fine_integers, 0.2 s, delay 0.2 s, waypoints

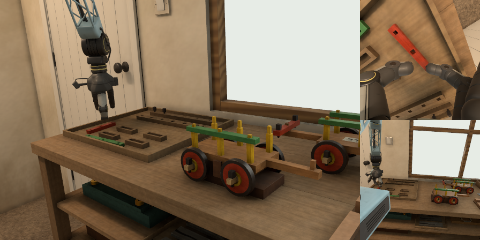R 680 286 873, 2 4 -100, 47 88 4, 23, tips 0 -24 158, 30 123 159, 0 22 160, -30 124 158. Camera 123 -890 1181, 60 76 -26, 77 -63 -6
68033,28634,87251,7549,30380,618,2264,0,-2426,15828,3034,12268,15887,0,2168,16040,-3034,12415,15754

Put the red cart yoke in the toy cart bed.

68006,28911,87051,-521,31448,762,2267,0,-2447,15837,3034,12489,15675,0,2213,16011,-3034,12552,15693
